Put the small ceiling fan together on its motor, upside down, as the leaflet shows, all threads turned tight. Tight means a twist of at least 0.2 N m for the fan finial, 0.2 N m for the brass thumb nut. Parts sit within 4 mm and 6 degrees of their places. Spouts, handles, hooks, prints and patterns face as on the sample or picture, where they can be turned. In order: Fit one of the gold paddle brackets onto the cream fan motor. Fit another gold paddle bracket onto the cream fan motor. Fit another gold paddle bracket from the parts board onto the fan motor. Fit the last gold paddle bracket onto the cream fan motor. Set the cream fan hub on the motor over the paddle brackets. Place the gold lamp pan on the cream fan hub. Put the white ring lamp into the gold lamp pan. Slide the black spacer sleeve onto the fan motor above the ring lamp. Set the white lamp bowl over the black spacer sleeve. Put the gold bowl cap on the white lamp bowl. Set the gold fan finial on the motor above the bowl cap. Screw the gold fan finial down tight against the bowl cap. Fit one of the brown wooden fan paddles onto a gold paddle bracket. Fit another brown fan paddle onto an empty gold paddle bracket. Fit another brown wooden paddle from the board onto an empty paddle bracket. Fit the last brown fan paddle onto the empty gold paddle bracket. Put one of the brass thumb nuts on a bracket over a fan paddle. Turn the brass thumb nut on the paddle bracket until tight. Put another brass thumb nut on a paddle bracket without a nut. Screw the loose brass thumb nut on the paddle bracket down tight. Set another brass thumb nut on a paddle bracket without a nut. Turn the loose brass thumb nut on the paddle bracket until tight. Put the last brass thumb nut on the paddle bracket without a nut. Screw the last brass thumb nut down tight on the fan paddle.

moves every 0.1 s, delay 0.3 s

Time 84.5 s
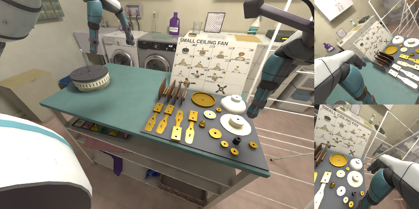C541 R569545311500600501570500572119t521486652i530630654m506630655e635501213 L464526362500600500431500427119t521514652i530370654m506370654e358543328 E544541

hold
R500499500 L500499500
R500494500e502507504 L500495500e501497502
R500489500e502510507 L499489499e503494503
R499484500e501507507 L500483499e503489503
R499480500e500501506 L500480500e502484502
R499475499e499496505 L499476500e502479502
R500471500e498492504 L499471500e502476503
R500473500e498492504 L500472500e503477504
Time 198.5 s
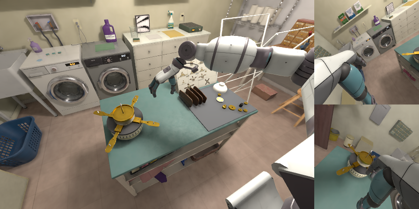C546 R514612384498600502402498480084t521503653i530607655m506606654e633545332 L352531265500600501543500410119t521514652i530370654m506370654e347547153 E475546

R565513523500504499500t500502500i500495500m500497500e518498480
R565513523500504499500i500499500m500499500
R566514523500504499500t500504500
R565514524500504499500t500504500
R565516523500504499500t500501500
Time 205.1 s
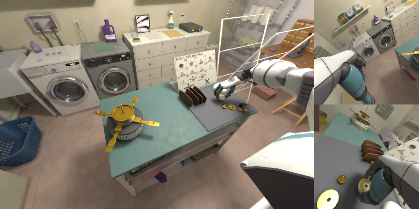C546 R631655423501600501400501509045t522523654i530589655m506587655e638559325 L352531265500600500543500410119t521514652i530370654m506370654e347547153 E475546

R448469482500497501500
R439472479499497501500e515483484
R436475478499497501500
R434478477499497501500
R434479477500497501500
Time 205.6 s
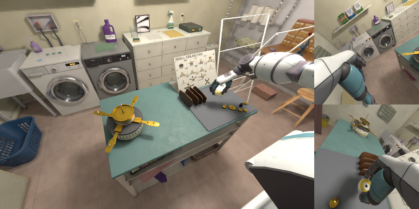C546 R613640417501600501400501504045t522522654i530589655m506587655e647551317 L352531265500600500543500410119t521514652i530370654m506370654e347547153 E475546

R434480477500497501500
R433481477500497501500
R433482477499497501500
R432482478e491497512
R433483477499498501500
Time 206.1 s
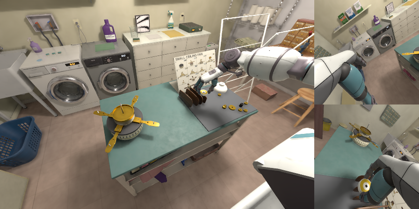C546 R580629406501600501400501499045t522522654i530589655m506587655e650546313 L352531265500600500543500410119t521514652i530370654m506370654e347547153 E475546

R433483477500497501500
R434485476500497501500
R433484477500498501500
R433484477500498501500e478499524
R433485477500497501500e474497527
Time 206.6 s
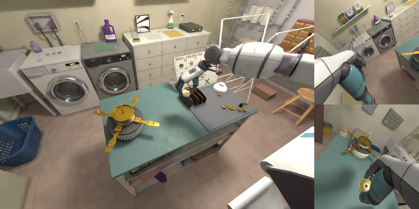C546 R545621395501600501400501495045t522522654i530589655m506587655e646546318 L352531265500600500543500410119t521514652i530370654m506370654e347547153 E475546

R433485477500497501500t500511498
R433485476
R433485477500498501500e463499530
R433485477500497501500e458497531
R433486477500497500500e455496531
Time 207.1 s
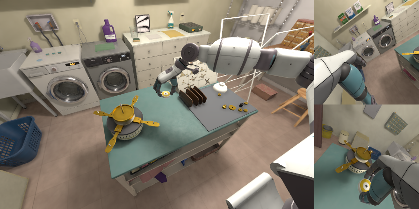C546 R511613383500600501400500491045t522523654i530589655m506587655e634546331 L353531265500600500543500410119t521514652i530370654m506370654e347547153 E475546

R433487476500497500500e451497530
R433489476500497501500e449497528
R434488477500497501500e448496525
R442491480500496501500e451497521
R452494483500496501500e458498516
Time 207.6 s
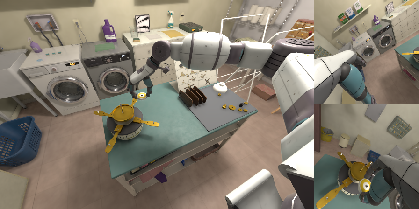C546 R477606371500600501401501486045t522523653i530589655m506587655e612545347 L352531265500600500543500410119t521514652i530370654m506370654e347547153 E475546

R468502489
R482507493500498501500
R493511498
R499511500
R501507500
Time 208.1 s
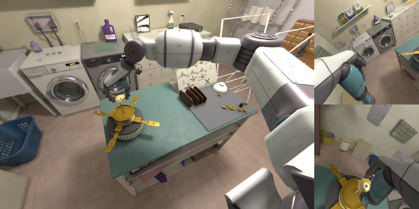C546 R453603363500600500402500481045t522523653i530589655m506587655e590543357 L352531265500600500543500410119t521514652i530370654m506370654e347547153 E475546

hold
R500500500
hold
hold
R500501500
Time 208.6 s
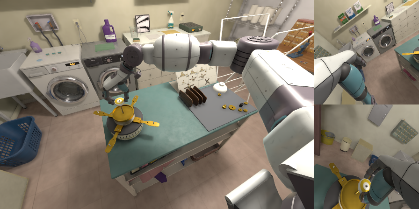C546 R451607362499600500402499480045t522523653i530589655m506587655e588546357 L352531265500600500543500410119t521514652i530370654m506370654e347547152 E475546

R500503500501500500500
R500505499
R500506499
R500506500
R500505500
R500504500
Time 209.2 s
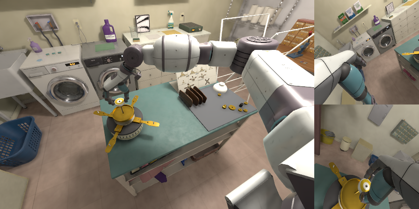C546 R451608362499600501402499480045t522523653i530589655m506587655e588546357 L352531265500600500543500410119t521514652i530370654m506370654e347547153 E475546

hold
hold
hold
R500506500
R500512500
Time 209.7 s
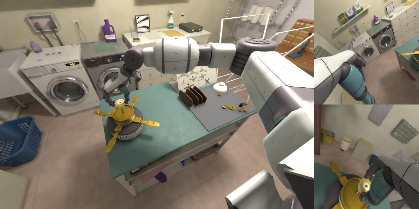C546 R451610362499600501402499480045t522523653i530589655m506587655e588547357 L352531265500600500543500410119t521514652i530370654m506370654e347547153 E475546

R501521500500500501500e500507499
R500524500500500501500
R501527500
R500528500
R500523500
